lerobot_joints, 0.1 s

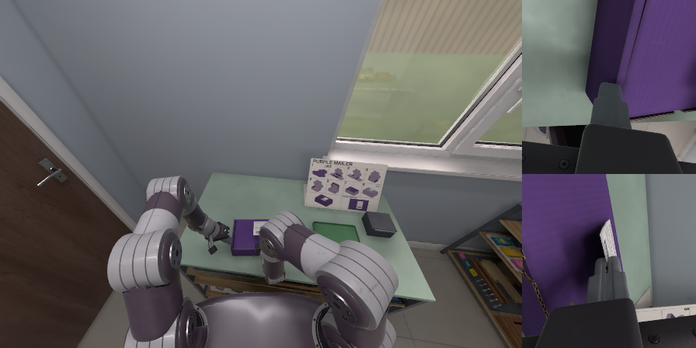R joints -40 23 80 83 27 -66 -81, 419 -10 132, 86 17 -49, 50 -1 87, 0. L joints 9 36 46 87 71 27 -77, 414 146 89, 8 -43 -90, 0 -90 43, 0. Torso joints 771. Base. Camera 24 0 892, 73 -1 -69, -1 -100 0
{"right_j1.pos": -40.0, "right_j2.pos": 22.6, "right_j3.pos": 79.8, "right_j4.pos": 82.9, "right_j5.pos": 27.5, "right_j6.pos": -65.6, "right_j7.pos": -80.9, "right_grip.pos": 0, "left_j1.pos": 8.9, "left_j2.pos": 36.0, "left_j3.pos": 46.3, "left_j4.pos": 87.1, "left_j5.pos": 71.2, "left_j6.pos": 27.3, "left_j7.pos": -76.6, "left_grip.pos": 0, "t1.pos": 771.4, "forward.pos": 0.0, "left.pos": 0.0, "turn_left.pos": 0.0}

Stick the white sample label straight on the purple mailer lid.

{"right_j1.pos": -40.9, "right_j2.pos": 26.6, "right_j3.pos": 80.6, "right_j4.pos": 79.8, "right_j5.pos": 27.9, "right_j6.pos": -66.9, "right_j7.pos": -80.0, "right_grip.pos": 0, "left_j1.pos": 8.6, "left_j2.pos": 36.3, "left_j3.pos": 46.9, "left_j4.pos": 86.6, "left_j5.pos": 71.9, "left_j6.pos": 26.7, "left_j7.pos": -77.2, "left_grip.pos": 0, "t1.pos": 771.0, "forward.pos": 0.0, "left.pos": -0.1, "turn_left.pos": 0.0}
